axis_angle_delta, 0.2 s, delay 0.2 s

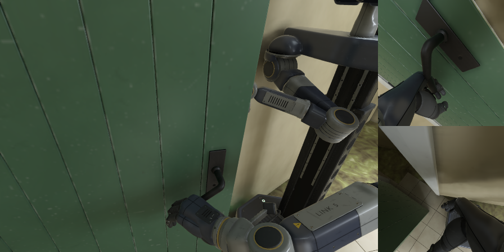R 369 -170 889, 46 54 -71, -18 -72 -67, 96, tips 15 -12 123, 21 106 124, 4 106 125, -13 107 122, -28 104 102. L 679 -2 910, 15 -45 -88, -16 87 -47, 13, tips 15 -34 124, 21 -62 126, 4 -60 125, -12 -61 122, -28 -63 109. Camera 856 251 1380, -50 -69 -53, -82 57 2

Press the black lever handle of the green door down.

right position: -0.1 0.0 0.0; rotation: -0.03 -0.87 -0.49 0.1
left position: 0.0 0.5 -0.7; rotation: -0.06 -0.97 -0.24 2.6; gripper: 1.0; thumb: 0.0 0.0 0.0; index: 0.0 0.7 -0.2; middle: 0.0 0.0 0.0; ring: 0.0 0.0 0.0; little: 0.0 0.0 0.0
